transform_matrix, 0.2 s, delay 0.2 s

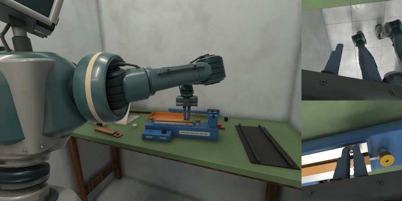R 504 -427 92, 0 0 -100, -8 -100 0, 8. L 347 130 185, 0 0 -100, -56 -83 0, 33. Base. Camera -320 -404 391, 95 20 -23, 19 -98 -6
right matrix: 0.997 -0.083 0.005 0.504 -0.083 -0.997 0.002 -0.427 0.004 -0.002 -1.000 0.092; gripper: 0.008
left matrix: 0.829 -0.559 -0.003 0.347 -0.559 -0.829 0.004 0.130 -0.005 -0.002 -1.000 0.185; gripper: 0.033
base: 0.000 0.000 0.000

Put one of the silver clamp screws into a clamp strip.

right matrix: 0.997 -0.083 0.005 0.504 -0.083 -0.997 0.002 -0.427 0.005 -0.003 -1.000 0.090; gripper: 0.019
